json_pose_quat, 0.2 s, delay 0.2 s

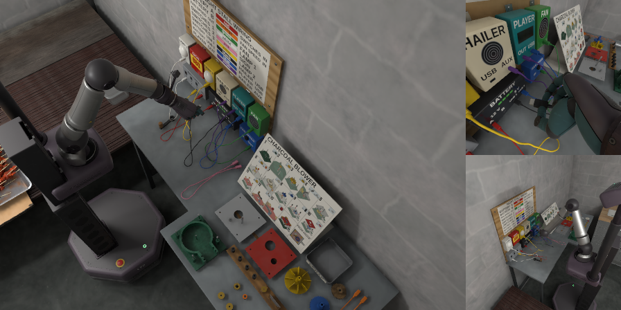R 568 -83 192, 51 10 -85, 22 -98 1, 5, tips 18 33 107, 18 59 108, 6 45 63, -10 43 56, -22 42 51. Base. Camera 27 -1000 1634, 32 39 -87, 79 -61 1
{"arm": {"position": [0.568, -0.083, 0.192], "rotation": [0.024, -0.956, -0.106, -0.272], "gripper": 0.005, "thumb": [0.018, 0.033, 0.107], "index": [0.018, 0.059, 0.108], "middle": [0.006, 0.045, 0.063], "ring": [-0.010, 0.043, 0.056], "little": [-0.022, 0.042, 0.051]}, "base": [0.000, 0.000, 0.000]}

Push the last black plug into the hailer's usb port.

{"arm": {"position": [0.637, -0.076, 0.196], "rotation": [0.004, -0.964, -0.002, -0.265], "gripper": 0.000, "thumb": [0.018, 0.038, 0.104], "index": [0.019, 0.053, 0.105], "ring": [-0.011, 0.043, 0.055]}}
